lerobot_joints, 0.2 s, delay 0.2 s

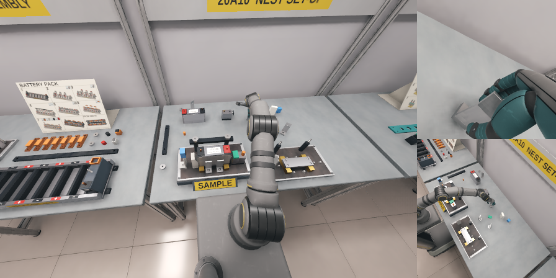R joints 12 59 -5 57 -23 33 44, 668 -191 59, 0 -1 -100, 76 -65 0, 30, tips 13 18 104, 17 61 105, 4 60 106. Torso joints 577. Base. Head -6 53. Camera 14 151 691, 60 -6 -80, -10 -100 0
{"j1.pos": 11.7, "j2.pos": 59.4, "j3.pos": -4.8, "j4.pos": 56.7, "j5.pos": -23.4, "j6.pos": 32.6, "j7.pos": 43.6, "grip.pos": 37, "thumb_x.pos": 12.8, "thumb_y.pos": 18.3, "thumb_z.pos": 104.4, "index_x.pos": 17.5, "index_y.pos": 60.5, "index_z.pos": 105.3, "middle_x.pos": 3.6, "middle_y.pos": 60.4, "middle_z.pos": 105.6, "t1.pos": 576.7, "forward.pos": 0.0, "left.pos": 0.0, "turn_left.pos": 0.0, "pan.pos": -5.6, "tilt.pos": 52.7}

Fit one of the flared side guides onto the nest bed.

{"j1.pos": 11.7, "j2.pos": 59.4, "j3.pos": -4.8, "j4.pos": 56.7, "j5.pos": -23.4, "j6.pos": 32.6, "j7.pos": 43.6, "grip.pos": 3, "thumb_x.pos": 14.2, "thumb_y.pos": 36.4, "thumb_z.pos": 103.2, "index_x.pos": 18.3, "index_y.pos": 49.4, "index_z.pos": 105.2, "middle_x.pos": 2.8, "middle_y.pos": 50.1, "middle_z.pos": 106.5, "t1.pos": 576.7, "forward.pos": 0.0, "left.pos": 0.0, "turn_left.pos": 0.0, "pan.pos": -5.6, "tilt.pos": 52.7}
